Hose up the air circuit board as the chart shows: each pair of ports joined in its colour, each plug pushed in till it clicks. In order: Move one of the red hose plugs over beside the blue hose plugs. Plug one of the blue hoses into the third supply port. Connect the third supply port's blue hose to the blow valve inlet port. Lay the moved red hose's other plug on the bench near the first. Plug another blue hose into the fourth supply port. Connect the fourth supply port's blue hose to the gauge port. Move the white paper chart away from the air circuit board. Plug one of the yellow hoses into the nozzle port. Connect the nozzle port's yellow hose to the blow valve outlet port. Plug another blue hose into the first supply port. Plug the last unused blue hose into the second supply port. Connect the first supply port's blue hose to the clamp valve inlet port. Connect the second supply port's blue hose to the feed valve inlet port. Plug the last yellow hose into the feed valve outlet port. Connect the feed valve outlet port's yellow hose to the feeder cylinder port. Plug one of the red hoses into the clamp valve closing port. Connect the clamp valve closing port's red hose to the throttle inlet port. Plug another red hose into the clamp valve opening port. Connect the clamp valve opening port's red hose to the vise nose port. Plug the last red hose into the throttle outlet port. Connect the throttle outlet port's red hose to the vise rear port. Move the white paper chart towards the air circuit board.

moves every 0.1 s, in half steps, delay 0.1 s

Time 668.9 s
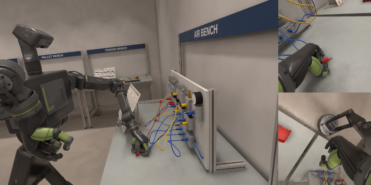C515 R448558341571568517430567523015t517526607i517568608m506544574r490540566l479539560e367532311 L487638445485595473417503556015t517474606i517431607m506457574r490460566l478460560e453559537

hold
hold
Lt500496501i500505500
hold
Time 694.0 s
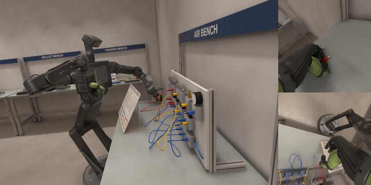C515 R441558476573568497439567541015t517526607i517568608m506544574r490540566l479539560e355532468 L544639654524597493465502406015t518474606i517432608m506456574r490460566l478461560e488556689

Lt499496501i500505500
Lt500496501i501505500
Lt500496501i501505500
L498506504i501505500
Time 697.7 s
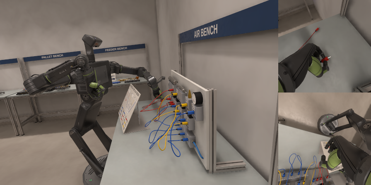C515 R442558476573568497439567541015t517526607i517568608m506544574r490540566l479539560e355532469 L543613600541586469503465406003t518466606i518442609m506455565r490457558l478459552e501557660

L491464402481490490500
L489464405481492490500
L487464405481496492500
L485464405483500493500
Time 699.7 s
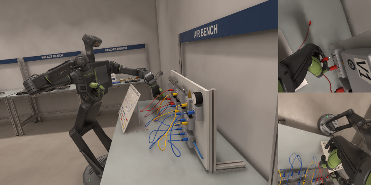C515 R442558476573568497439567541015t517526607i517568608m506544574r490540566l479539560e355532469 L542598555552568448502438421003t518466606i519442608m506455565r490457558l478459553e502555631

hold
hold
hold
L502502500
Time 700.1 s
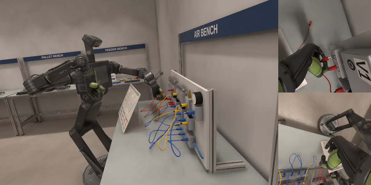C515 R442558476573568497439567541015t517526607i517568608m506544574r490540566l479539560e355532469 L542598555553568449502438421003t518466606i519442608m506455565r490457558l478459553e502555631

L506504497
L508504497
L508500501
L506496503
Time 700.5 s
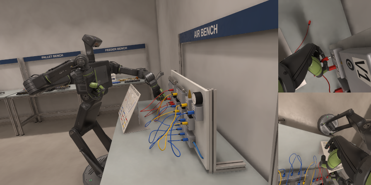C515 R442558476573568497439567541015t517526607i517568608m506544574r490540566l479539560e355532469 L544599554553568449502438421003t518466606i519442608m506455565r490457558l478459553e502555630

L504496504
L506498503
L506498503
L504496504
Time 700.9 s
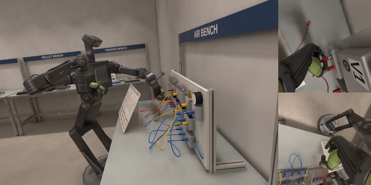C515 R442558476573568497439567541015t517526607i517568608m506544574r490540566l479539560e355532469 L545599554552568449502438421003t518466606i519442608m506455565r490457558l478459553e502555630

L503494506m500501501r500501501
L503492508i501506498r500501500
L503490510t501497498m500500499r500500499l501499499
L503490510t501496497i501507497m500499498r500499498
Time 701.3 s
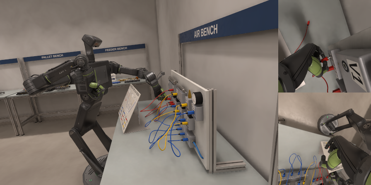C515 R441558476573568497439567541015t517526607i517568608m506544574r490540566l479539560e355532469 L545598554552568448502438421002t517466606i519442609m506456566r490458558l478459553e502555631

L503488510t501495497l500499499
L503490508i501508496l500500499
Lm500500499
Lr500499499
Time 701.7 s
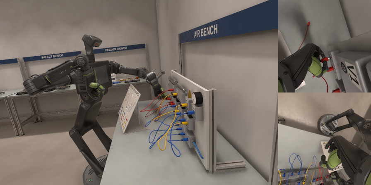C515 R442558476573568497439567541015t517526607i517568608m506544574r490540566l479539560e355532469 L545597555552568448502438421002t517466606i518442609m506455564r490457557l478458551e503554631

hold
Lt502492496i502510495
L503494506t503485491i504516490m500500501r500501501l500500501
L505492508t504479487i505521485
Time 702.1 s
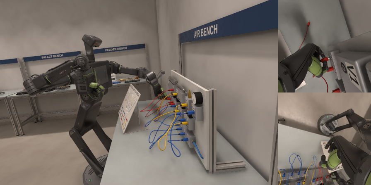C515 R442558476573568497439567541015t517526607i517568608m506544574r490540566l479539560e355532469 L545597555552568448502438421002t517466606i518443609m506455563r490457556l478459551e503554631

L509492507t504479486
L513492507t504477485i505521486m500500499r499499499l500500499
L514492505
L517492507
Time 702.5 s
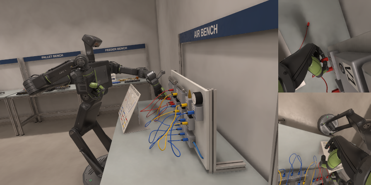C515 R441558475573568497439567541015t517526607i517568608m506544574r490540566l479539560e355532469 L546597555552568448502439421001t517466606i519444608m506455563r490457557l478459551e503554631

L519492506
L519492506
L518492504
hold
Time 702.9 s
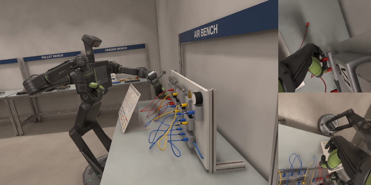C515 R441558476573568497439567541015t517526607i517568608m506544574r490540566l479539560e355532468 L548597555552568448502439421001t516465606i518443608m506455563r489457556l478458551e503554631

hold
L508494503t504483490i504518489
L502496504t501494497i501507497
L490498501t500501500i500499500
L478500500t500504501i500497500
